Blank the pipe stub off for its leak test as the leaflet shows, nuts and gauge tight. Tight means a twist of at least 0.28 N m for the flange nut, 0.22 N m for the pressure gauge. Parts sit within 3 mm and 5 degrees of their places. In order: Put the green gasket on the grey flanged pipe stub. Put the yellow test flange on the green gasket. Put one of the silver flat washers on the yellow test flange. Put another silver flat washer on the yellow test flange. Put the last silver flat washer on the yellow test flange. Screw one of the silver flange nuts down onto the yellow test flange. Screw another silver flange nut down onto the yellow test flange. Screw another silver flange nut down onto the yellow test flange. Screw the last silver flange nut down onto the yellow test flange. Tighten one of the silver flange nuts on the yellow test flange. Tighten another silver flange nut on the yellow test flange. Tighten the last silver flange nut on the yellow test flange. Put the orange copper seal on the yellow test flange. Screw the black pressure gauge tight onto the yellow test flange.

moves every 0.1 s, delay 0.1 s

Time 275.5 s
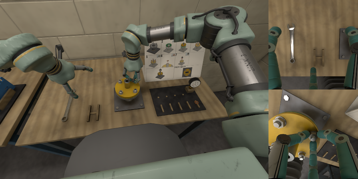C552 R496609354500600500600500508018t500483647i515508647m486508647e561533331 L428589334493588547580477556142t500582647i571459647m429459647e370533275 E492552

Rt500504498i494497497m506497497
Rt500515492i481489488m519489487
Rt500525485i470483477m529483476
R501499499500502500500t500527483i468481473m532482472
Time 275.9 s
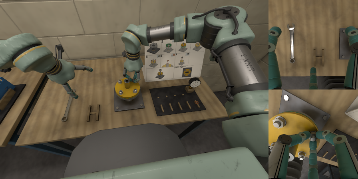C552 R496609354500600500600500508013t500485646i513507646m488506646e561533331 L428589334493588547580477556142t500582647i571459647m429459647e370533275 E492552

R501499498500505500500i469482474m532483473
R501499498500509500500
R501499498500512500500
R501499498500514500500m531482474
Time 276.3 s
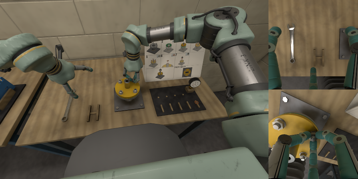C552 R496610354500600500600500498012t500485645i513506646m489507646e561533331 L428589334493588547580477556142t500582647i571459647m429459647e370533275 E492552

R501499498500513500500
R501499498500512500500
R501499498500510500500i467484474m528480475
R501499499500509500500
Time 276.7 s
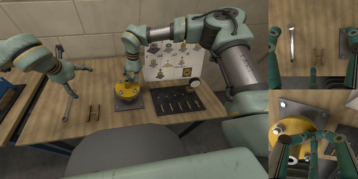C552 R496610354500600500599500484012t500485645i515505646m491508645e561533331 L428589334493588547580477556142t500582647i571459647m429459647e370533275 E492552

R501499499500507501500i465486473m527479475
R501499499500507501500
R501499499500506500500i464487473m526478475
R501499499500507500500
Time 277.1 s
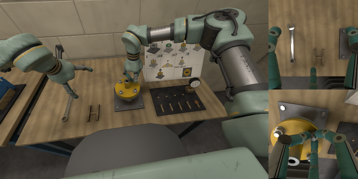C552 R496610354500600500597500474012t500485645i515504646m492509645e561534331 L428589334493588547580477556142t500582647i571459647m429459647e370533275 E492552

R501499499500507500500i464488473m525477475
R501499499500507500500
R501499499500506500500t501525484i463489473m524476475
R501499499500506500500
